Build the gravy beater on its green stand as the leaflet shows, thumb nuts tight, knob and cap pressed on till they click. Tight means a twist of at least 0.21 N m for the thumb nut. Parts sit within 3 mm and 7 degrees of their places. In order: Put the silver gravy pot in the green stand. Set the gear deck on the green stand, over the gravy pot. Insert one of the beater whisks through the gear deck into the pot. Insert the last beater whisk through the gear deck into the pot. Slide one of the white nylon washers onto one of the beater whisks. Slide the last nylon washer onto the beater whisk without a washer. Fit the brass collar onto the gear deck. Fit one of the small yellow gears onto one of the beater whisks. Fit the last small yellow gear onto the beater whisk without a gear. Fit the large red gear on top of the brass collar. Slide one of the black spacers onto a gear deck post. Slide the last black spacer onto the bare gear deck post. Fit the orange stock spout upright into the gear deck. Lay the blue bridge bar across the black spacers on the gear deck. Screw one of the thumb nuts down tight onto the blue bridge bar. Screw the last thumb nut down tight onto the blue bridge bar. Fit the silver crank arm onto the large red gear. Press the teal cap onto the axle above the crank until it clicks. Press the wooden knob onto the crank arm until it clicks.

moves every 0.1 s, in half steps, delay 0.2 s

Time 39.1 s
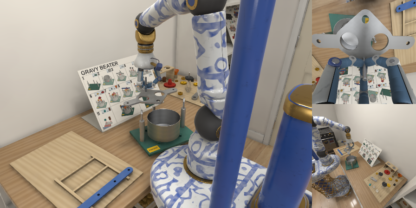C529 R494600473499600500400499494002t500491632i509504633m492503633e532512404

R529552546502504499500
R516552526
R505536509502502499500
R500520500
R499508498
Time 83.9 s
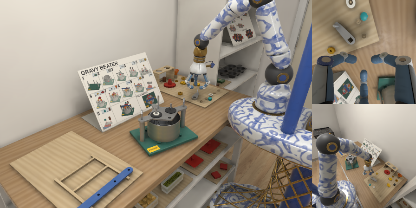C529 R559636548499600501492501400038t500473633i523513633m476513633e603518506

R572536566499524498500
R567538562499522498500
R548532543501516497500
R527522524502510499500
R510512510
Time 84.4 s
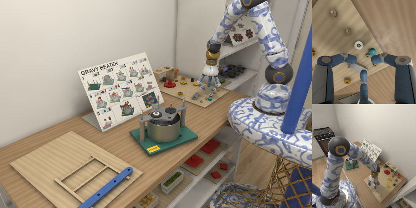C529 R579646566499600500468499405038t500473633i523513633m476513633e601521518

R505506504500502500500
R503502501
hold
hold
R501518502
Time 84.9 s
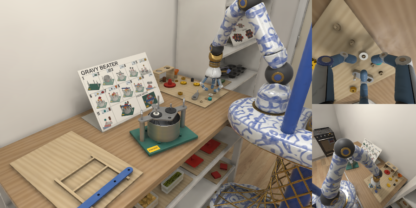C529 R583650570500600500463500407038t500473633i523513633m476513633e599523522

R501536502
R501540502
R502532499
R500518500
hold
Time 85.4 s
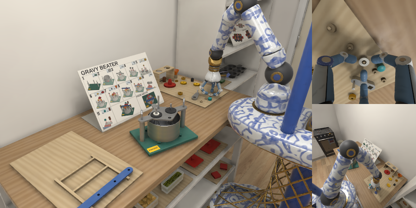C529 R583657570500600500463500407038t500473633i523513633m476513633e597526526

hold
hold
Rt500503500i497499500m503499500
Rt500505500i495497500m504498500
Rt500505500m504498500
Rt500504500i495497500m504498500
